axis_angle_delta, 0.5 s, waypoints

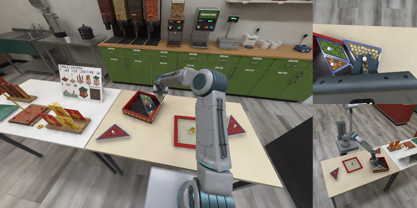R 701 247 976, 46 6 -89, 13 -99 0, 12. Base. Camera 4 164 1566, 70 12 -71, 17 -99 0

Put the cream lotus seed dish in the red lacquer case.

position: -0.6 3.2 -0.2; rotation: 0.19 0.03 -0.98 2.5; gripper: 0.0
base: 0.0 0.0 0.0
